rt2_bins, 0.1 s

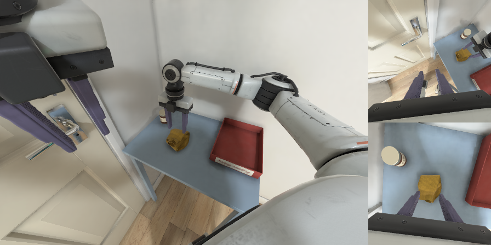R 531 -179 99, 0 0 -100, -77 -64 0, 64. L 341 54 349, 29 10 -95, 34 -94 0, 40. Base. Head -25 42. Camera 146 -36 501, 67 -31 -67, -42 -91 0

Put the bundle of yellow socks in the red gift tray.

0 128 129 119 128 128 124 50 128 128 128 128 128 128 175 128 128 128 128 128
